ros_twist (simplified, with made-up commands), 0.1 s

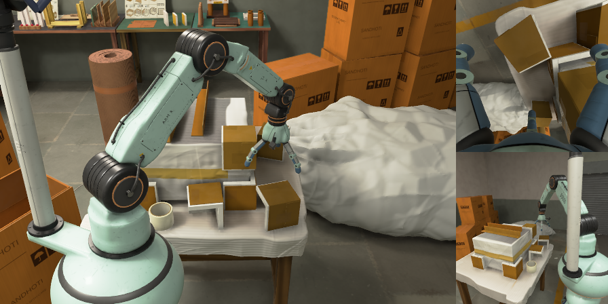R 513 -225 98, 0 1 -100, 32 95 0, 142, tips 0 -97 137, 84 48 137, -84 48 137. Base. Camera -614 -577 884, 76 36 -54, 42 -91 -1

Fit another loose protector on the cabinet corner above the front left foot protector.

twist: {linear: {x: -0.039, y: -0.051, z: -0.201}, angular: {x: 0.00, y: 0.00, z: 0.00}}
gripper: {position: 0.142}
thumb: {thumb_x: 0.000, thumb_y: 0.000, thumb_z: 0.000}
index: {index_x: 0.000, index_y: 0.000, index_z: 0.000}
middle: {middle_x: 0.000, middle_y: 0.000, middle_z: 0.000}
cmd_vel: {linear: {x: 0.000, y: 0.000}, angular: {z: 0.00}}
